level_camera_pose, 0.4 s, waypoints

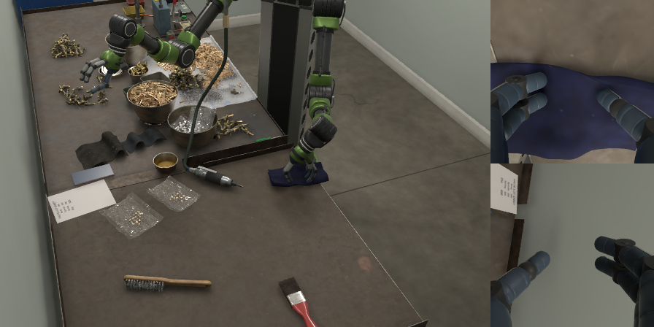R -522 931 1540, -56 39 -73, -24 -92 -31, 45, tips 0 -32 145, 12 31 146, -12 31 146. L 235 1266 1438, 1 100 -1, -98 1 -20, 51, tips 0 34 145, 12 -34 146, -12 -33 146. Camera 1286, 2 64 77, 100 -2 0
R370733635444539427476408469045t500500500i500500500m500500500 L559817609501600499402501480051t500500500i500500500m500500500

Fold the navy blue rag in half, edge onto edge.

R370733635444539427476408469046 L558816610501600501402501481053t500502501
